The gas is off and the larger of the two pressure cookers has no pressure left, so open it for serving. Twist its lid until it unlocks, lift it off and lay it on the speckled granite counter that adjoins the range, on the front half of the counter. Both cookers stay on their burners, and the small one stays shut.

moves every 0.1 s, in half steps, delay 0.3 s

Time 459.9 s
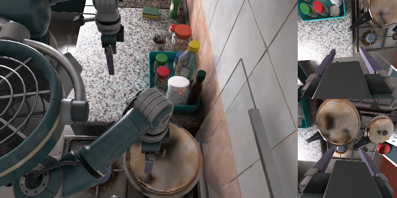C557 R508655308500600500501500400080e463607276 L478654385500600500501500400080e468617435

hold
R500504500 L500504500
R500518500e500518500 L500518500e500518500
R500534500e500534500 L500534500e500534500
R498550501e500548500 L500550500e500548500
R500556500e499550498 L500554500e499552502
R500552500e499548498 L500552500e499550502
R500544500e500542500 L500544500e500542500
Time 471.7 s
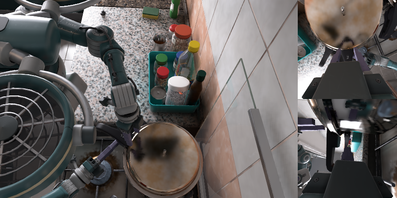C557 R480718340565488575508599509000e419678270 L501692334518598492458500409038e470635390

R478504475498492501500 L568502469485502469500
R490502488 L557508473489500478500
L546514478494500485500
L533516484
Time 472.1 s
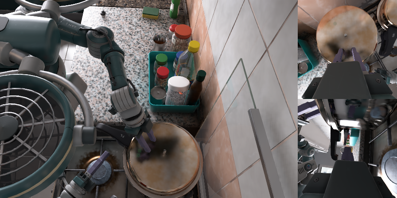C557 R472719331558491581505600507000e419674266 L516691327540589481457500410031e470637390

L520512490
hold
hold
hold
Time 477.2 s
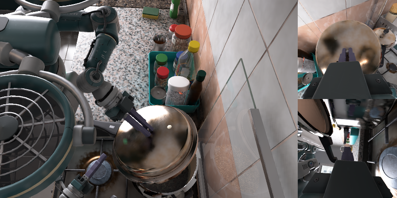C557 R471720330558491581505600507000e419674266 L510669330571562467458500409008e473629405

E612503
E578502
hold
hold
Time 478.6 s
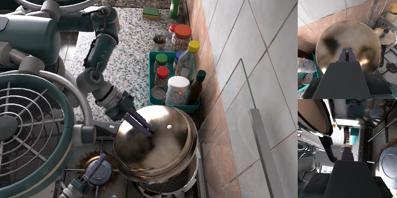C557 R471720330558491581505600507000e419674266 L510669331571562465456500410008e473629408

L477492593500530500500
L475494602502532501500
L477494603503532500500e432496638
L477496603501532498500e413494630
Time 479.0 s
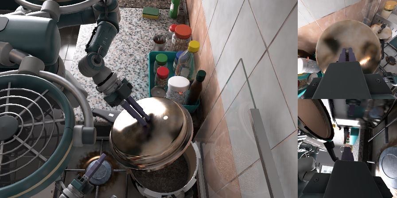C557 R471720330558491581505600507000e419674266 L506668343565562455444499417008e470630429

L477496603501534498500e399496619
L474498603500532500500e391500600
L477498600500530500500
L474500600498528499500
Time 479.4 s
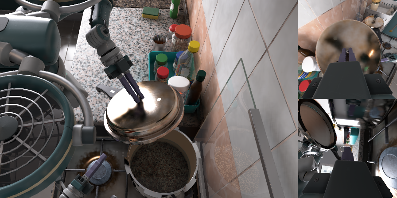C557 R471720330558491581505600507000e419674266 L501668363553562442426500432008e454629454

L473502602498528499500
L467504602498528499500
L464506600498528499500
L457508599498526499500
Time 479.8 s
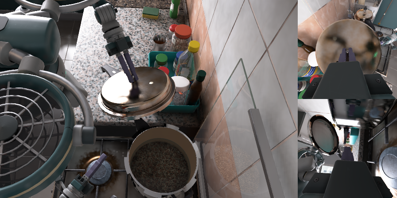C557 R471720330558491581505600507000e419674266 L495669383539562432414499450008e433632467

L454510597498522499500
L448512594500520500500
L445514592500518500500
L439516589500516500500e447508498
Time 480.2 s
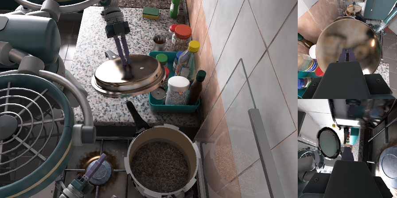C557 R471720330558491581505600507000e419674266 L487671403526562426406500467008e419634470

L434518586500514500500e445512494
L429518582499512502500
L426520576499510502500
L430528569
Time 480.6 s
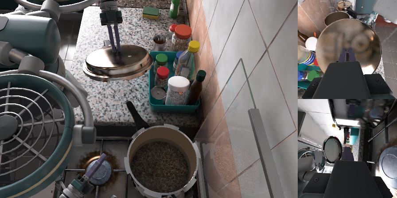C557 R471720330558491581505600507000e419674266 L475675420517562424402500478008e408636470

L437536557499504502500
L453546541499504502500
L466558529
L484568513504502501500
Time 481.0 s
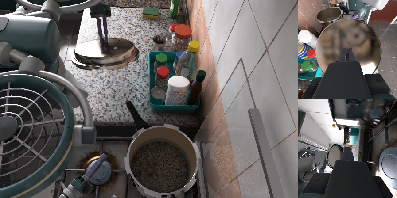C557 R471720330558491581505600507000e419674266 L461680435513562423401500484008e399637469

L494572501509500502500
L500572490513500503500
L501568483517500504500
L501564477523500504500
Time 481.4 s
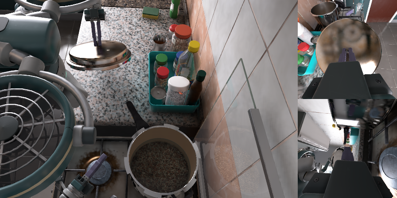C557 R471720330558491581505600507000e419674266 L455693439512563423401500485008e399637469

L502560476525500505500
L504556477523500504500
L504554480522500505500
L501546483519500503500
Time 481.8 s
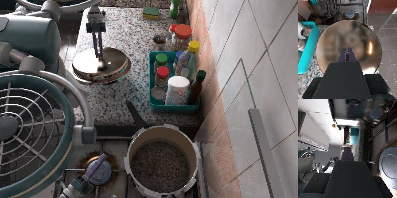C557 R471720330558491581505600507000e419674266 L456707435510573433401500485008e401637469

L500538487514500502500
L501528493510500500500
L501522496506500502500
L501512498
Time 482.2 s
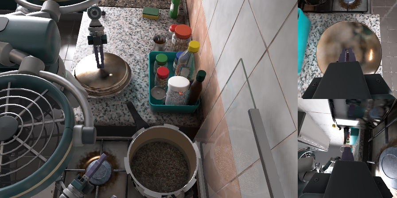C557 R471720330558491581505600507000e419674266 L456718431509583445401500485008e407637470

L500506500502500501500
hold
hold
hold
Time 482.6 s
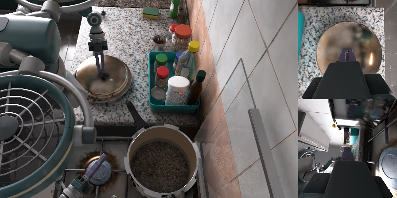C557 R471720330558491581505600507000e419674266 L456723430507585449401500485008e409637470

L500502500501500498514
hold
hold
R500500500500500500540 L500500503500500500530
R500500500500500500540 L499492504
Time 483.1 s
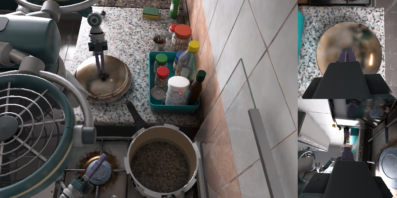C557 R471720330558491581505600507000e419674266 L456723430508586449401500485008e409637470

R500500500500500500540 L500478510500500500539
R500500500500500500540 L497456519e465498495
R500500500500500500540 L496436530500500500533e453498494
R500500500500500500538 L495422537e450498492
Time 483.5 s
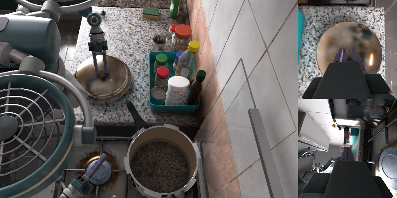C557 R471720330558491581505600507008e419674266 L456722430508586449401500485038e408637470

L495418537500500500519
L496432530
L496452520
L498476512
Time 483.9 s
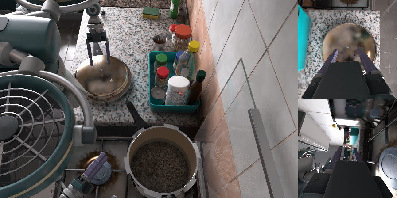C557 R471720330558491581505600507044e419674266 L456709436508586449401501485074e398636469

hold
hold
hold
hold
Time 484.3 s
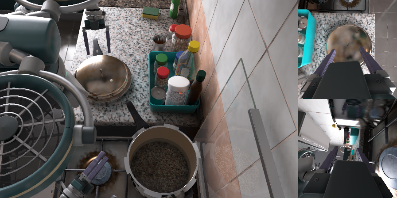C557 R471720330558491581505600507060e419674266 L455701440508586449401501485080e396636468

hold
hold
hold
hold
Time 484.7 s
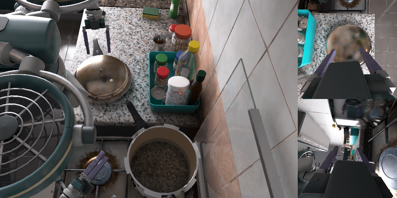C557 R471720330558491581505600507060e419674266 L455701440508586449401501485080e396636468

hold
hold
hold
hold
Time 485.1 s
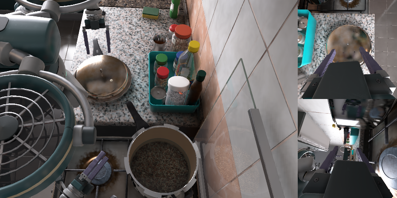C557 R471720330558491581505600507060e419674266 L455701440508586449401500485080e396636468

done
